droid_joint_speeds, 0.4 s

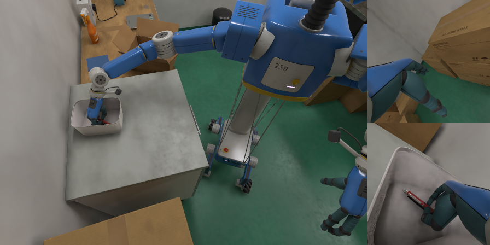R joints -1 71 7 53 93 -52 -38, 440 -743 915, 0 0 -100, 99 -13 0, 1, tips 18 34 106, 19 56 108, 7 45 65. L joints 75 49 -43 105 58 -98 60, 604 99 1208, 0 0 -100, -100 0 0, 96, tips 15 12 123, 21 -106 124, 4 -106 125. Torso joints 681. Base. Camera 795 -248 1731, -50 -12 -86, -30 95 4

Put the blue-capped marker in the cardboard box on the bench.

[-0.13, 0.19, 0.02, 0.15, 0.11, -0.02, 0.17, 0.81, -0.003, -0.022, 0.003, -0.005, 0.033, 0.000, 0.000, -0.003, 0.019, 0.00, 0.00, 0.00, 0.00, 0.00, 0.00, 0.00, 0.00, 0.000, 0.000, 0.000, 0.000, 0.000, 0.000, 0.000, 0.000, 0.000, 0.001, 0.000, 0.000, 0.000]
